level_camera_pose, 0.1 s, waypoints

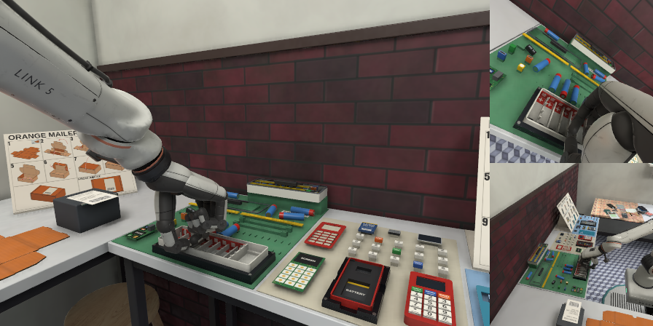R -114 282 556, 2 100 -1, 63 0 77, 0, tips 24 53 155, 26 80 157, 9 63 100, -14 57 91, -31 57 81. Base. Camera 309, -1 20 98, 100 3 0
R471570389502600499563500577000t500500500i500500500m500500500r500500500l500500500 B500500500

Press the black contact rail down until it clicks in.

Rt500501500i499500500m500500502r500500503l500500502
